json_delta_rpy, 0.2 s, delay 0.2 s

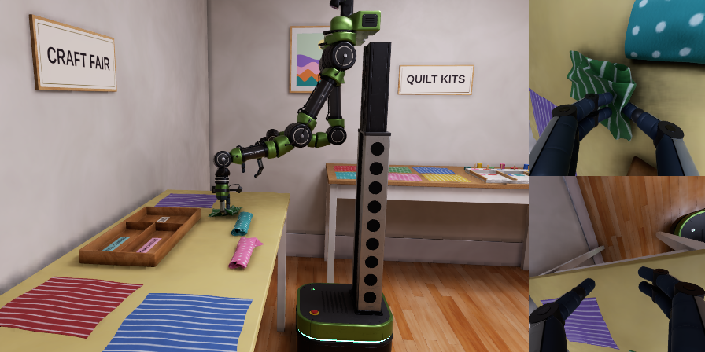R 511 -195 907, 26 0 -97, -95 20 -25, 60, tips 0 -39 145, 12 37 146, -12 38 147. L 565 333 833, 0 -49 -87, -1 87 -49, 11, tips 0 14 145, 12 -14 146, -12 -14 146. Base. Camera 251 2167 1326, 8 -98 -18, -100 -8 1

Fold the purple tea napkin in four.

{"left": {"position": {"x": -0.7, "y": 7.4, "z": 5.3}, "grip": 0.36}}
